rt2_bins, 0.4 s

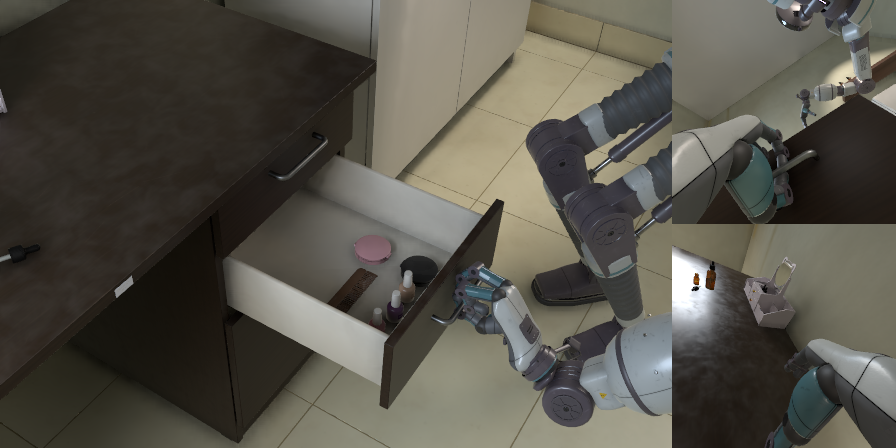R 785 -208 528, 0 0 -100, 100 0 0, 119, tips 21 -14 152, 30 130 154, 6 130 155. L 506 277 83, 69 -70 -17, -12 12 -99, 0, tips 25 -48 132, 33 -65 131, 9 -55 81. Camera 899 1153 1108, -16 -71 -68, -98 21 1

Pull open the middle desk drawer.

0 128 128 128 128 128 128 0 128 128 128 128 128 128 128 128 128 128 128 128 128 128 128 175 128 148 131 125 111 130 128 128 135
